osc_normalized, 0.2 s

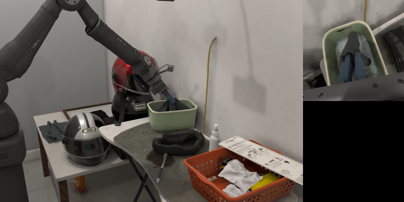R 744 -14 135, 60 -17 -78, -28 -96 0, 9. Camera 72 -1142 603, 42 84 -34, 89 -45 -1

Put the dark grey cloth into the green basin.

[0.000, 0.006, -0.121, 0.007, 0.008, 0.004, 0.90]
